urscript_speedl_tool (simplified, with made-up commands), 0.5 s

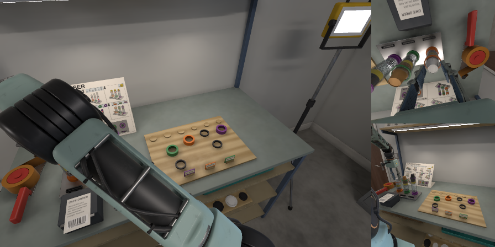R -467 517 439, -6 99 12, -90 0 -43, 48. Base. Camera 692, 0 65 76, 100 0 0

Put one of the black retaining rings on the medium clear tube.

speedl(in_tool([0.014, -0.052, -0.123, 0.00, 0.01, 0.00]), a=5)
rq_move(139)
set_base([0.000, 0.000, 0.000])
